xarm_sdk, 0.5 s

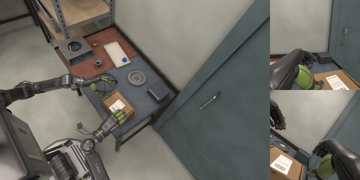R 479 -76 162, 74 11 -67, 66 9 75, 45, tips 15 17 124, 21 77 125, 4 77 125, -12 77 121, -28 79 109. L 517 98 164, 38 -68 -63, -90 -12 -42, 60, tips 15 -9 125, 21 -84 126, 4 -84 125, -12 -85 122, -27 -87 110. Base. Camera 285 -296 997, 39 31 -87, 77 -62 13
right.set_servo_cartesian([479.1, -76.5, 162.3, 131.7, -0.3, 98.5])
right.set_gripper_position(401)
right.move_thumb(15.2, 16.5, 124.4)
right.move_index(21.4, 76.5, 125.4)
right.move_middle(3.5, 77.0, 125.1)
right.move_ring(-12.4, 77.5, 121.5)
right.move_little(-27.7, 79.4, 109.4)
left.set_servo_cartesian([517.0, 98.4, 163.7, -145.9, -40.8, -106.4])
left.set_gripper_position(531)
left.move_thumb(14.7, -9.2, 124.7)
left.move_index(21.1, -84.2, 125.7)
left.move_middle(4.3, -84.2, 125.4)
left.move_ring(-12.2, -85.0, 122.0)
left.move_little(-27.3, -87.3, 109.6)
base.move(0.0, 0.0, 0.0)

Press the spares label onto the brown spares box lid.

finish()
